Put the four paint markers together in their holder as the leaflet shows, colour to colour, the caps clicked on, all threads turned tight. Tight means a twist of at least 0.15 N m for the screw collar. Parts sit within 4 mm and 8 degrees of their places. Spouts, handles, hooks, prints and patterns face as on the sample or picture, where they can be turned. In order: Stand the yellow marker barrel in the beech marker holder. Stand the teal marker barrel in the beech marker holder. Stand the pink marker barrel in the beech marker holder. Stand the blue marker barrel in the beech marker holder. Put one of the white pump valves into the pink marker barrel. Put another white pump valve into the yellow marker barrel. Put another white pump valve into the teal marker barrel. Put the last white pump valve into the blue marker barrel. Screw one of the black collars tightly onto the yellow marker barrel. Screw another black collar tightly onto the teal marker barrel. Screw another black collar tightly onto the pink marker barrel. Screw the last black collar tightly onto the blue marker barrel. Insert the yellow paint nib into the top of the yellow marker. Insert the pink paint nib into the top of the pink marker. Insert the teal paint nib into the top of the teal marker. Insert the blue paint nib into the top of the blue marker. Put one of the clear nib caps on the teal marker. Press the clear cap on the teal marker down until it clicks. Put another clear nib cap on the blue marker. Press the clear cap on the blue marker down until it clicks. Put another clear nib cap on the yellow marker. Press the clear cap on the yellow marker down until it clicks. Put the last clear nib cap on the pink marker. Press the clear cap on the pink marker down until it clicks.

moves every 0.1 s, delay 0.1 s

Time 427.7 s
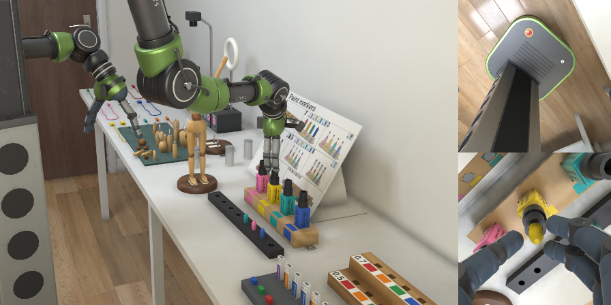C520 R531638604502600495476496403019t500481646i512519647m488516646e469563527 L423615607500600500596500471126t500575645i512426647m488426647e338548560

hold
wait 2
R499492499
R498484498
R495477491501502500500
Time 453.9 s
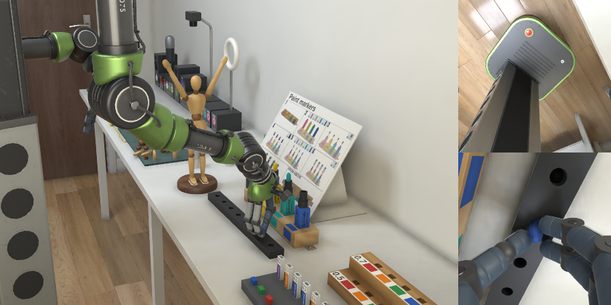C520 R521665562500600500438500421005t500489646i512512647m488510647e449567506 L423615606500600500596500471126t500575645i512426647m488426647e338548560

Rt500499499m500495500
Rt500505498i500495498m500499499
Rt500507498i500494499m500499499
hold
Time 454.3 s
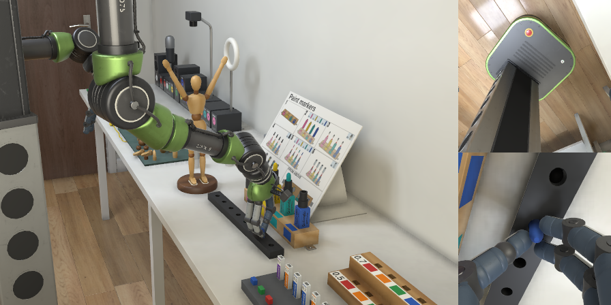C520 R521666562500600500438500421002t500490645i512513647m488506646e449567506 L423615606500600500596500471126t500575645i512426647m488426647e338548560

Rt500504499
hold
hold
R499496500
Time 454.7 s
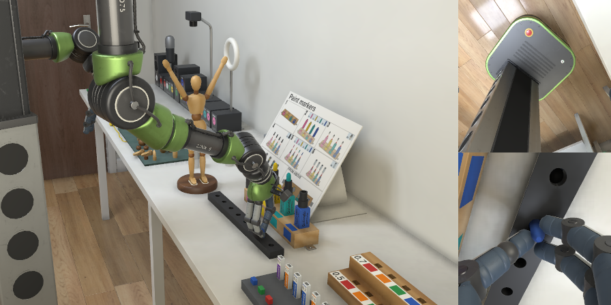C520 R521665562500600500438500421001t500491646i512513648m488506646e449567506 L423615606500600500596500471126t500575645i512426647m488426647e338548560

R499492500
R500488500
R501484500
R504477501500499500500
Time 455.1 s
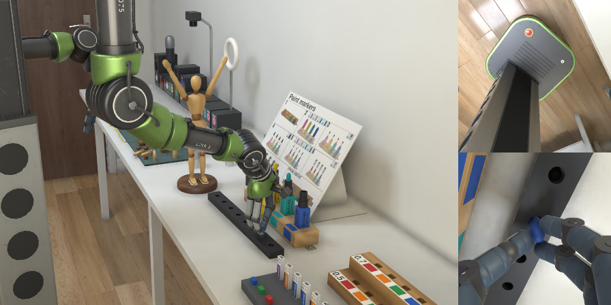C520 R521663563500600500438500421001t500491646i512513648m488506646e448567505 L423615606500600500596500471126t500575645i512426647m488426647e338548560

R507469502499497500500
R514459504498495500500
R520450506497494500500
R528444507497493500500
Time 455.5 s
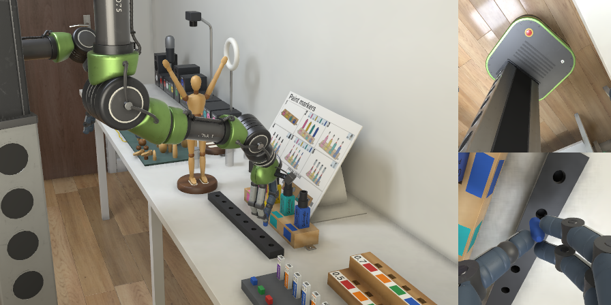C520 R524653563500600499441499419001t500491646i512513648m488506646e446567504 L423615606500600500596500471126t500575645i512426647m488426647e338548560

R532443508497493499500
R537445509496492499500
R540450510496492498500
R541463510495491498500
